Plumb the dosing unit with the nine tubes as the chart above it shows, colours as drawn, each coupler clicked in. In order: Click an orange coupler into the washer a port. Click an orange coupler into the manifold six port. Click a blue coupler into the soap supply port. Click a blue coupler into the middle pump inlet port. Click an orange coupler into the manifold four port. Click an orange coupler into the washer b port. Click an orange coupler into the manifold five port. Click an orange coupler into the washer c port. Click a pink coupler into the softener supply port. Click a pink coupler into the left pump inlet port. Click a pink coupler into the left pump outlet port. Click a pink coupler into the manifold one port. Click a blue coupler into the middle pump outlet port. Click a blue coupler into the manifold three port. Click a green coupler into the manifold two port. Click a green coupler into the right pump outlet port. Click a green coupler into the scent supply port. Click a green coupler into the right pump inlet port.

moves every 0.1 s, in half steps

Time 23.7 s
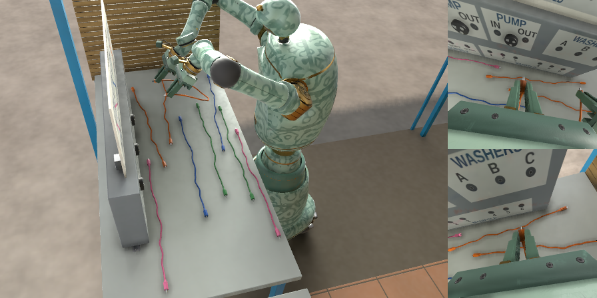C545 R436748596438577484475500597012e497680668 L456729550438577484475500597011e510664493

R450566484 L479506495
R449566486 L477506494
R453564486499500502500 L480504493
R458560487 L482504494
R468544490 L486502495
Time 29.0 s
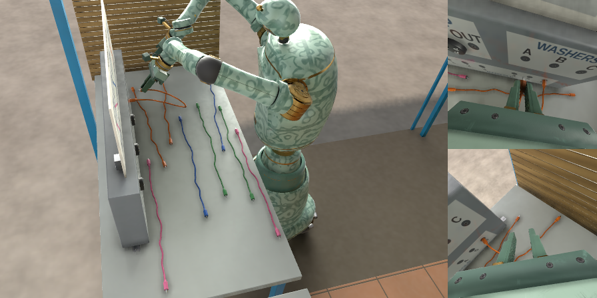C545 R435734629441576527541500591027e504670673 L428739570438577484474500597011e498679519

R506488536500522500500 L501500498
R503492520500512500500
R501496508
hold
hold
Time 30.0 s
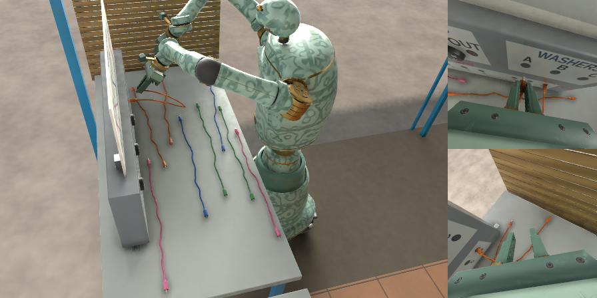C545 R436732635445577533551500586030e505669674 L423739568438577484474500597011e497681518

R503498500500502500500 L471496489500500500500
L476498493
L477498494
L479498495
L479498492
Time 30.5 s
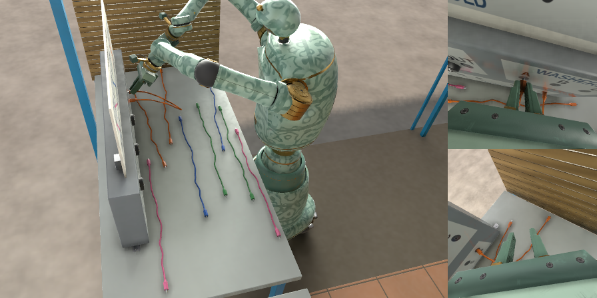C545 R436732635445577533552500585030e505669673 L417739566439578484474500597011e496684520

L473498490
L467498488
L467498488
L468498490
R493504500 L473498490
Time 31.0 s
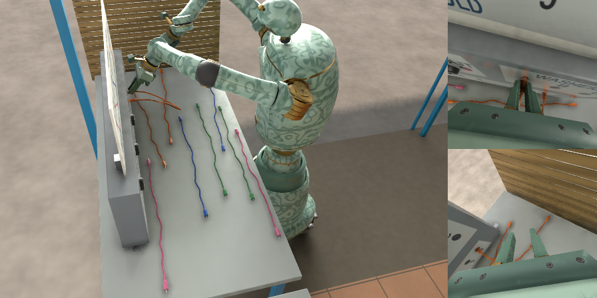C545 R437732635445576533552501585030e505669673 L416739566441579484475500597011e496686522

L489498495
L506498499
L510498500
hold
hold
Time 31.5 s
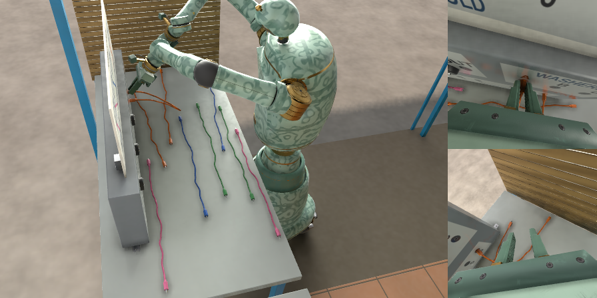C545 R435732635445577533552500585030e505669673 L416739566438577484475500597011e496684520

hold
L504498501500498500510
L503496500
R508498503502504501500 L509486501
R514498508500510500500 L519476504
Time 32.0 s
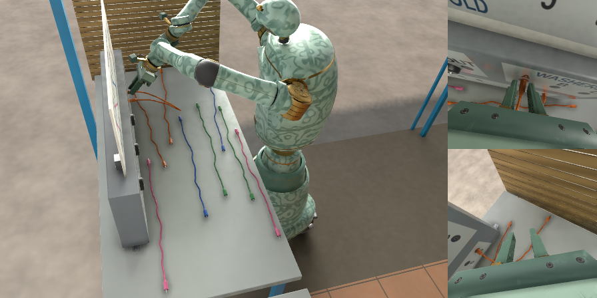C545 R436732635445576534553500585030e505669673 L417738566438577484474500597021e496683520

R522498513500520500500 L538466495500496500500
R532498518500528500500 L556460481500488500500
R536498518500532500500 L565472458500480500500
R538498519500534500500 L570486437500472497504
R538498519502534501500 L571496425500468497500e519468452
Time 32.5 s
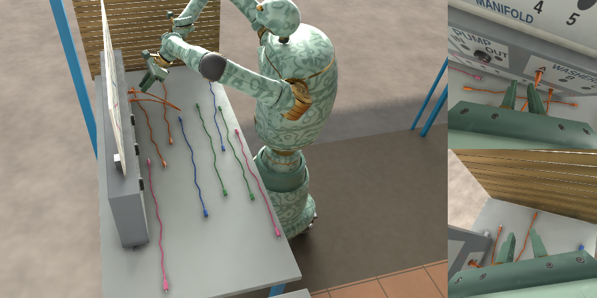C545 R444732640456577546573501569030e506666671 L431731558441577475461500592025e501671512

R538498519503534500500 L571500421498466499500e520474448
R538498519501534498500 L574502417498466499500e522474452
R538496519500534500500 L574502417498464499500
R539498521500534500500 L574502417500464500500
R538498519500534500500 L574502417500464500504
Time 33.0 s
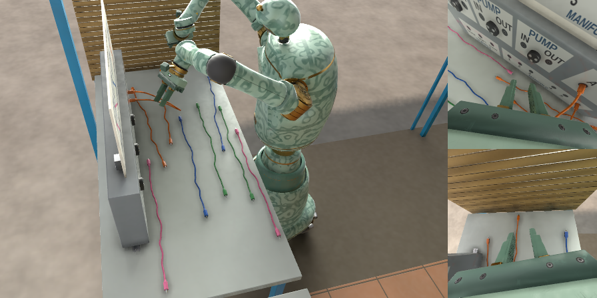C545 R455732645473576559591500542030e506664669 L450731536451576458435499576025e508664498

R539498518500534500500 L575502419500464497500
R539498518500534500500 L575500419500464497500
R537498517500532500500e501504506 L572500423498466499500
R536498516500530500500 L565502429498468499500
R526500511501524498500 L551502446498476499500
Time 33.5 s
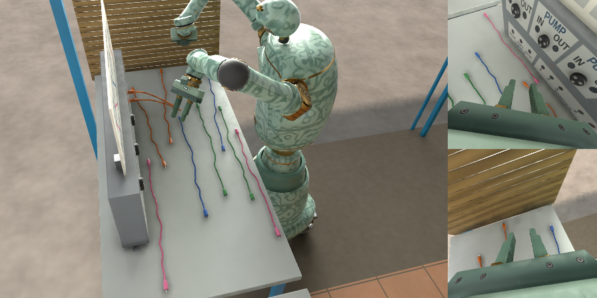C545 R465732650492577564599501512030e507664670 L469732515466577446415499552029e516660485

R517498507501516498500 L534500466498484499500
L517500483
R503500502
L501498498500498500500
hold
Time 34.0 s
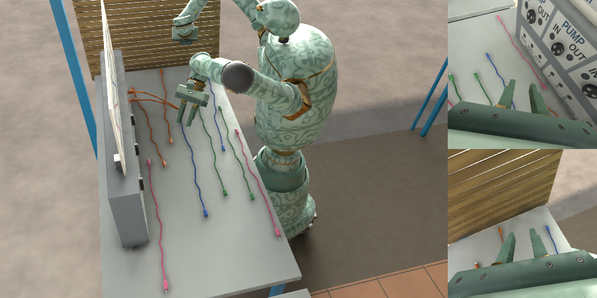C545 R467732651497576564600500505030e507664670 L474732510471577443411500546029e518660482

hold
L502500501
B498503505
B492510518
R502496497 B484519534
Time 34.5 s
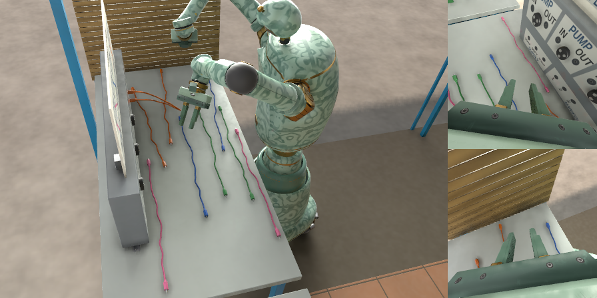C545 R466732645495577564600499509030e507664667 L478732504473576441409500542029e522660479

B479526546
B477529550
B479525545
B485518533
B493508515
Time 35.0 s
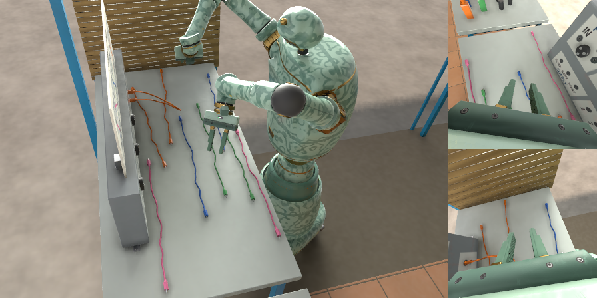C545 R470731613485576563597500524030e505664641 L503732476482577439404499528029e551660458

hold
hold
hold
hold
L499508484500496500500
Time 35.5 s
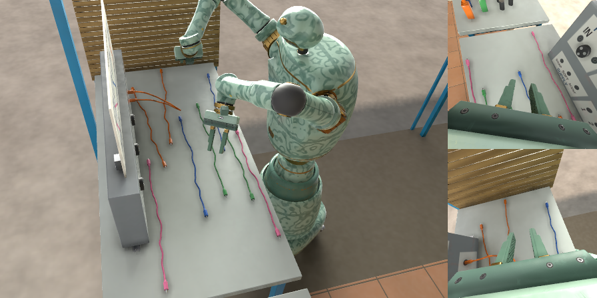C545 R469732613485576563597500524030e505664640 L503732477482577438404500528029e552660458

L492518470500490500500
L486532448500482500500
L482542428500474500500
L481552420500470500500
L480560424500470500500
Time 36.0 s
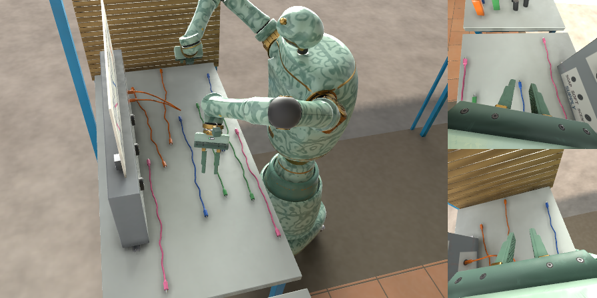C545 R469732613485576563597500524030e505664640 L498743459497577436400500506029e550667453

L486574444499470502500
L496586465499470502500
L502594484500470500500
L504596498500472500500
L505580503499478502500
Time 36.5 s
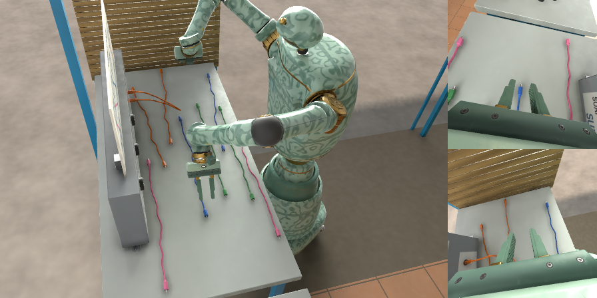C545 R469732613485576563597500524030e505664640 L497768452515576437402500478029e540684452

L506558502499484502500
L504532501500492500500
L502510501
L500500503502500501500
hold
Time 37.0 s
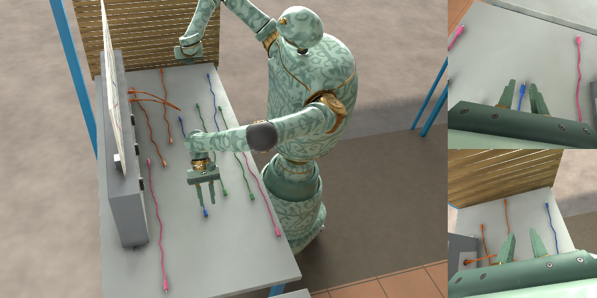C545 R469732613485576563597500524030e505664640 L498774453518577438404500472029e537690453

hold
L501500498
hold
hold
L498510499
L495522497500502500500
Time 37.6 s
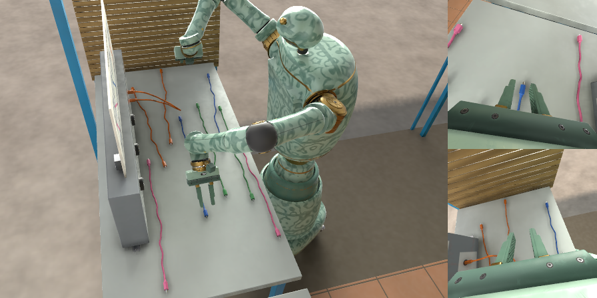C545 R469732613485576563597500524030e505664640 L497775452518577438404500473029e537691453

L493534495
L496540495500502500500
L497536498
L500528500
L500520500
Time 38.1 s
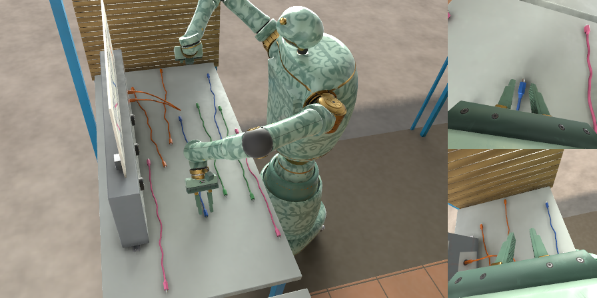C545 R469732613485576563597500524030e505664640 L496785451517577438404500474029e534698454

L500514500
L502508501
hold
hold
L500498500500500500470
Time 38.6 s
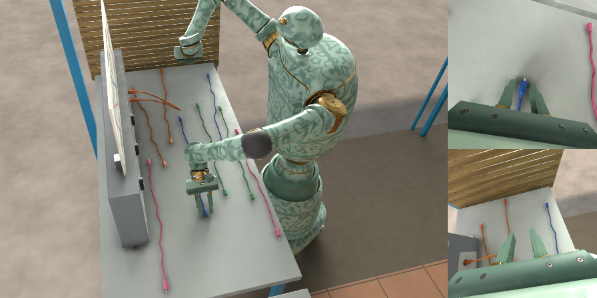C545 R469732613485576563597500524030e505664640 L496786451517577438403500474028e534699454

hold
hold
hold
R501500498 L503498500
R502500487 L503492500
R502500470 L501484498
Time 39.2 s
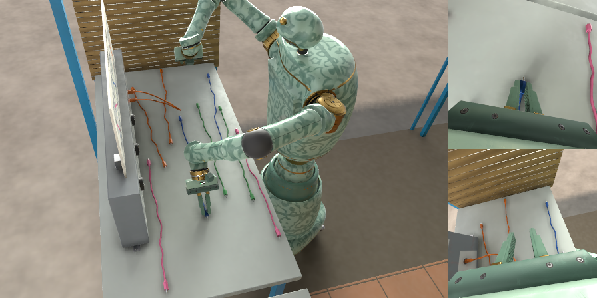C545 R469732611485576563597500524030e505664639 L496785451517577438403500474011e534699454

R502498442 L504476491e511488488
R504498419 L507474480e516488482
R505500407500498500500 L511478464e528494468
R504500405 L518486451e536500459
R504500402 L521490443
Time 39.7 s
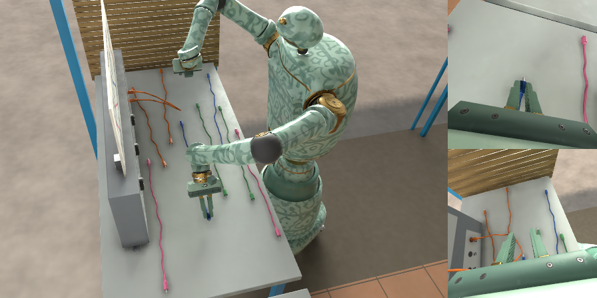C545 R470732588485576563597499524030e501664620 L499780442517577438403500474011e540697447

R504500402 L521492439
R502500404499498502500 L519492440
R502500404 L520494441
R505500407 L519494442500502500500
R503500416 L518494447e540512467
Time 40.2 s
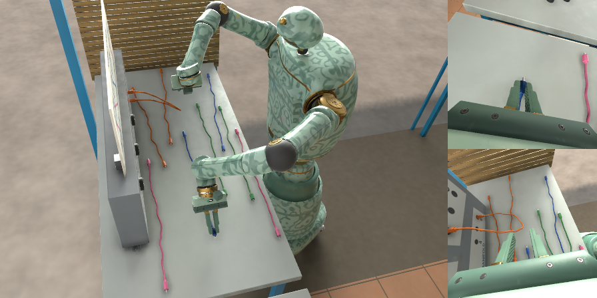C545 R470732562484576563597500525030e502668595 L504778426516577438403500475011e550695439

R501500437 L513494460
R500498458 L511496474
R500498483497498500500 L505496489
hold
hold
